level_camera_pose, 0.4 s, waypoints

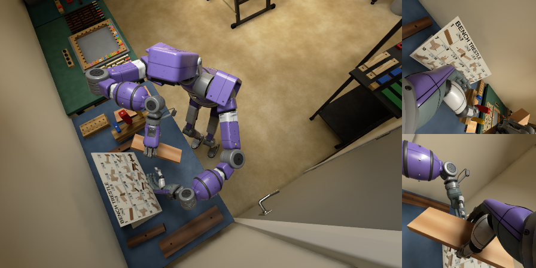R -270 921 290, -21 96 -19, -7 -21 -98, 64, tips 15 0 125, 21 79 125, 4 79 125, -13 80 122. L -288 978 191, -50 0 86, 66 -64 38, 48, tips 15 -16 124, 21 -78 125, 4 -78 125, -12 -79 122. Base. Camera 2111, -6 93 36, 100 6 0
R433730323479596481493479402064t500500500i500500500m500500500r500500500 L428745298450500586566436538048t500500500i500500500m500500500r500500500 B500500500

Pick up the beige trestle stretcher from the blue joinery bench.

R422728321467592479520485403050t501536497i499480496m500487497r500498499 L428745298449501586566435539047
